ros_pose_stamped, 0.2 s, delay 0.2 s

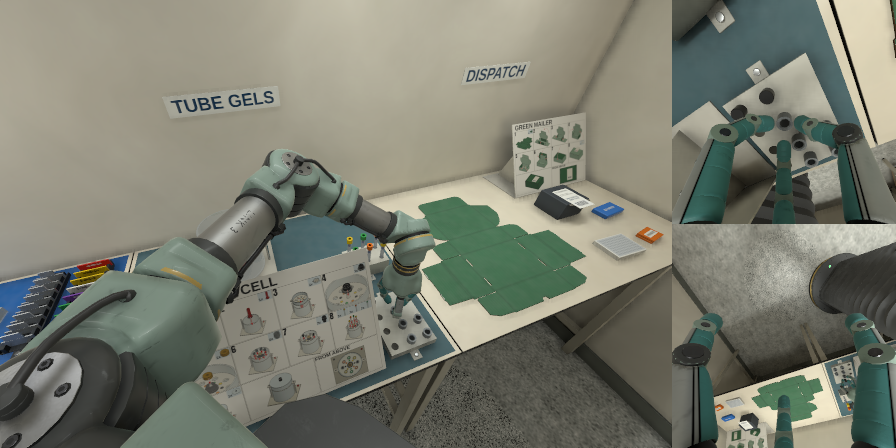R 308 -462 1345, 0 0 -100, 0 100 0, 142, tips 0 -82 147, 71 41 147, -71 41 147. L 533 141 917, 1 1 -100, 79 -62 0, 27, tips 0 22 147, 18 -11 147, -19 -11 146. Base. Head 33 40. Camera 97 44 1547, 64 41 -65, 54 -84 0
right_pose: {position: {x: 0.3084, y: -0.4617, z: 1.3448}, orientation: {x: 0.000, y: -1.000, z: -0.001, w: 0.001}}
right_gripper: {position: 0.1421}
right_thumb: {thumb_x: 0.0000, thumb_y: -0.0818, thumb_z: 0.1467}
right_index: {index_x: 0.0707, index_y: 0.0408, index_z: 0.1467}
right_middle: {middle_x: -0.0707, middle_y: 0.0408, middle_z: 0.1467}
left_pose: {position: {x: 0.5334, y: 0.1408, z: 0.9175}, orientation: {x: -0.899, y: -0.438, z: -0.004, w: 0.002}}
left_gripper: {position: 0.0275}
left_thumb: {thumb_x: 0.0000, thumb_y: 0.0218, thumb_z: 0.1467}
left_index: {index_x: 0.0185, index_y: -0.0107, index_z: 0.1465}
left_middle: {middle_x: -0.0191, middle_y: -0.0111, middle_z: 0.1462}
base: {forward: 0.0000, left: 0.0000, turn_left: 0.000}
head: {pan: 0.572, tilt: 0.700}

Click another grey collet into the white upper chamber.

right_pose: {position: {x: 0.3087, y: -0.4615, z: 1.3447}, orientation: {x: 0.000, y: -1.000, z: 0.000, w: 0.001}}
left_pose: {position: {x: 0.5329, y: 0.1408, z: 0.8970}, orientation: {x: -0.899, y: -0.438, z: 0.000, w: -0.002}}
left_gripper: {position: 0.0271}
left_thumb: {thumb_x: 0.0000, thumb_y: 0.0210, thumb_z: 0.1464}
left_index: {index_x: 0.0179, index_y: -0.0102, index_z: 0.1462}
left_middle: {middle_x: -0.0191, middle_y: -0.0113, middle_z: 0.1462}
